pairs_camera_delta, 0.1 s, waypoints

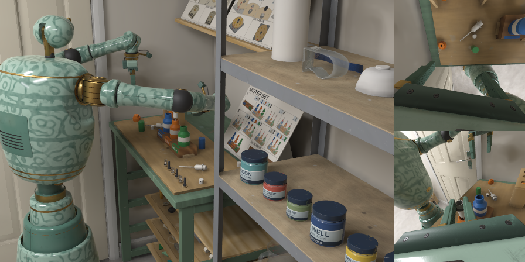R -88 -104 2237, -89 7 45, 41 -32 85, 18. L -308 -230 2465, 1 94 35, 14 35 -93, 110. Base. Camera 873, 0 -94 -35

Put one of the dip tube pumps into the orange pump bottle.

R: position x=+0 y=+6 z=+2 rotation rx=+0.0 ry=+0.2 rz=-0.4 grip=-6 | L: position x=+1 y=+0 z=-1 rotation rx=-0.6 ry=+0.0 rz=+0.1
